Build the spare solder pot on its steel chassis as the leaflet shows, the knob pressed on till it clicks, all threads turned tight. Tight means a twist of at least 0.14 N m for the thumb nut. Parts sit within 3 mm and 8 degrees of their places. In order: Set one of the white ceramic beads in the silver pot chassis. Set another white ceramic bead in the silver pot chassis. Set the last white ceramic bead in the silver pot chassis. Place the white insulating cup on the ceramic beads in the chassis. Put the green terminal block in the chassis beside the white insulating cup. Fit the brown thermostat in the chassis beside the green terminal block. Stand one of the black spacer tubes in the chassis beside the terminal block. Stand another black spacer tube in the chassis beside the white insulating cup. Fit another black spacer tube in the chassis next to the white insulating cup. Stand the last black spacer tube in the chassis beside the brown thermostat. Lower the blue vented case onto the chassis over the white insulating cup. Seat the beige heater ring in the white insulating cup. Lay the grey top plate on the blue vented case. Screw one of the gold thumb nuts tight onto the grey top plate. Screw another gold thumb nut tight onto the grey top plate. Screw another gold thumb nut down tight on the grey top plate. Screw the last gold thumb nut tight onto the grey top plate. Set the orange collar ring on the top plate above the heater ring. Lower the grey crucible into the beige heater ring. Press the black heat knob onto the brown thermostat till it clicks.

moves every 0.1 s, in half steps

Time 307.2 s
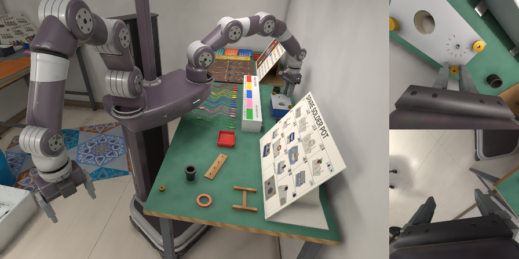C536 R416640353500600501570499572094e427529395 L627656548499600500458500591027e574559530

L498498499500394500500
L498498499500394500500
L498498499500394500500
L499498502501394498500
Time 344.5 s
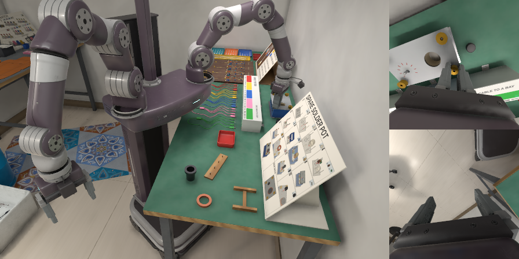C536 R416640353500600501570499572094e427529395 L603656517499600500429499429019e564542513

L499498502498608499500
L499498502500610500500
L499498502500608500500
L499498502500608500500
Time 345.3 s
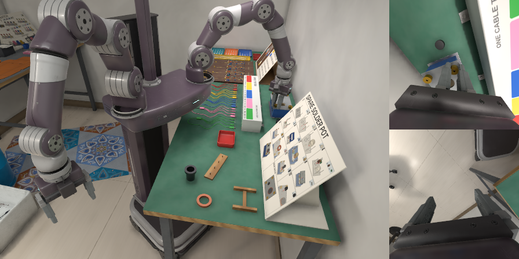C536 R416640353500600501570499572094e427529395 L603656517499600500435499576019e564542513

L501498503500608500500
L501498503500610500500
L501498503500610500500
L501498503500608500500
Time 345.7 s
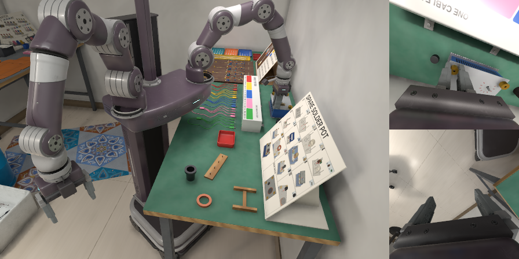C536 R416640353500600501570499572094e427529395 L603656517499600500511500599019e564542513

L502498501498608499500
L502498501498608499500
L502498501499610497500
L502498501501610498500
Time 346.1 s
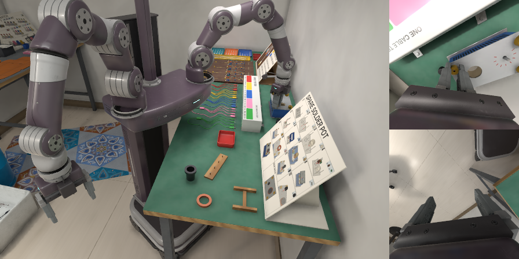C536 R416640353500600501570499572094e427529395 L603656517499600499581501559019e564542513

L500498500501608498500
L500498500500608500500
L500498500500610500500
L500498500498610499500
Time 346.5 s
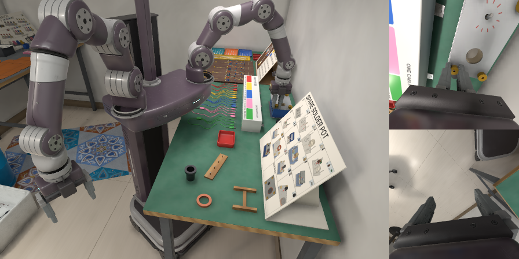C536 R416640353500600501570499572094e427529395 L603657517499600500598501481018e564542513

L500498500498608499500
L499498502500608500500
L499498502501608498500
L499498502498602499510
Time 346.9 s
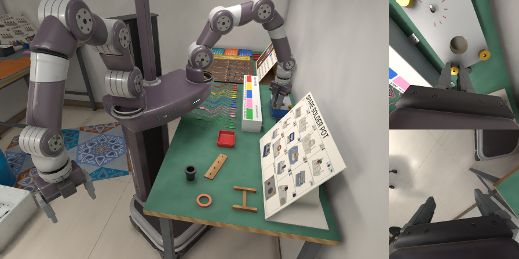C536 R416640353500600501570499572094e427529395 L603657517499600499554500416018e564542513

L500498500498564499508
L499498502501522498500
hold
L497498501500492500500
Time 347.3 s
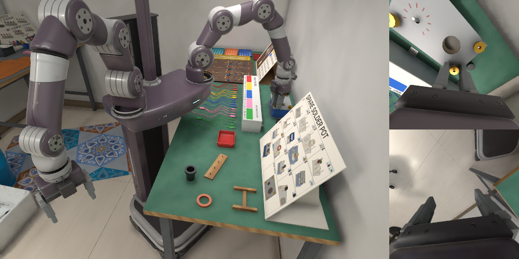C536 R416640353500600501570499572094e427529395 L603656517499600500538500407026e564541513

L500498500500454500500
L500498500500416500500
L499500502500400500500
L499500502500394500500
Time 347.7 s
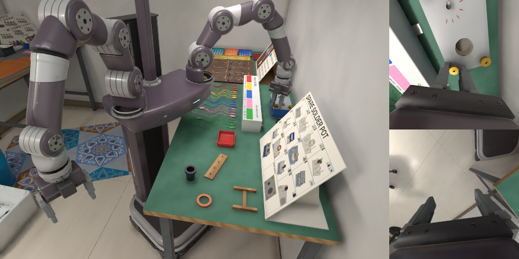C536 R416640353500600501570499572094e427529395 L603656517499600500584500446026e564541513

L499498502500394500500
L500498500500394500500
L498498499500396500500
L497498501500396500500
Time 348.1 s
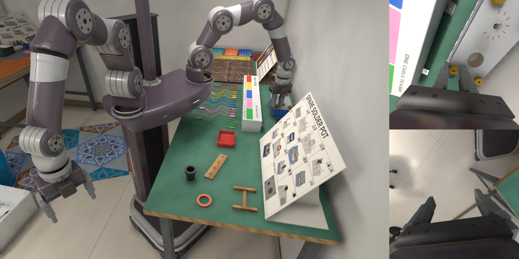C536 R416640353500600501570499572094e427529395 L603656517500600500598500522026e564541513

L499498502500396500500
L499500502500396500500
L500500500500396500500
L500498500500394500500
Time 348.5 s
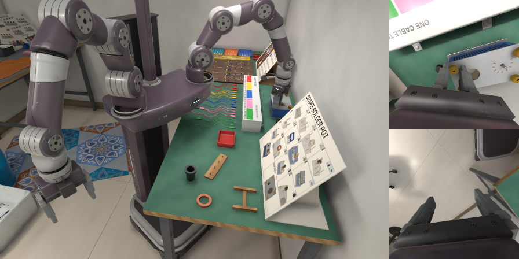C536 R416640353500600501570499572094e427529395 L603656517499600500553500585026e564541513

L499498502500394500500
L499498502498396499500
L497500501498396499500
L497500501500396500500
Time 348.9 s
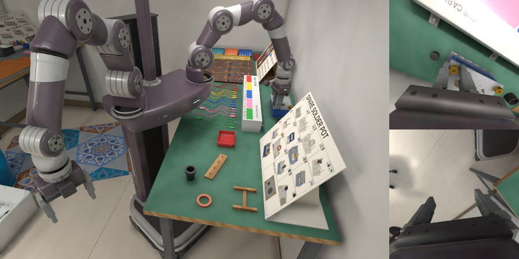C536 R416640353500600501570499572094e427529395 L603656517500600500476500597026e564541513

L499498502500396500500
L500498500500396500500
L500498500500394500500
L499498502500394500500
